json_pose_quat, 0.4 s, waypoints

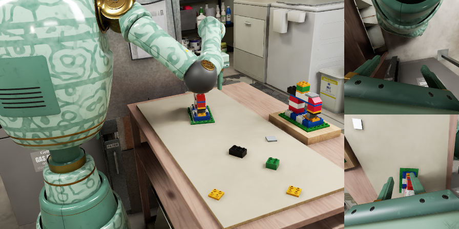R 209 -512 918, 0 0 -100, -39 92 0, 44. L 244 32 713, 0 0 -100, 0 100 0, 110. Base. Camera -903 -473 1321, 91 10 -41, 7 -99 -8
{"right": {"position": [0.209, -0.512, 0.918], "rotation": [0.001, 0.198, -0.980, -0.001], "gripper": 0.044}, "left": {"position": [0.244, 0.032, 0.713], "rotation": [0.000, 0.000, 1.000, 0.001], "gripper": 0.110}, "base": [0.000, 0.000, 0.000]}

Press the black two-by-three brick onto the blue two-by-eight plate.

{"right": {"position": [0.076, -0.565, 0.856], "rotation": [0.003, 0.352, -0.936, 0.003]}, "left": {"position": [0.245, 0.032, 0.713]}}
